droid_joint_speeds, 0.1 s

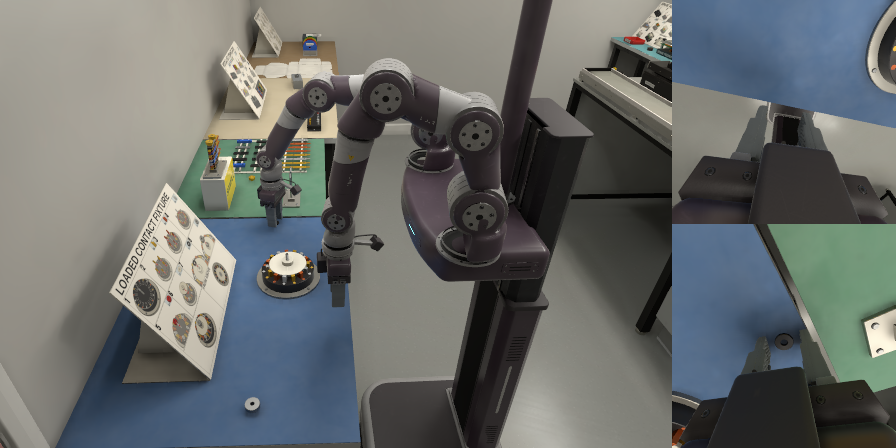R joints 19 60 25 64 0 32 0, 503 -343 16, -1 0 -100, -32 -95 0, 39. L joints -11 11 46 112 0 10 12, 327 139 121, 1 0 -100, 2 -100 0, 41. Torso joints 831. Base. Camera 374 963 877, -4 -83 -56, -100 5 0

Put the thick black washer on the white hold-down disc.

[0.00, 0.00, 0.00, 0.00, 0.00, 0.00, 0.00, 0.58, 0.00, 0.00, 0.00, 0.00, 0.00, 0.00, 0.00, 0.57, 0.000, 0.000, 0.000, 0.00]
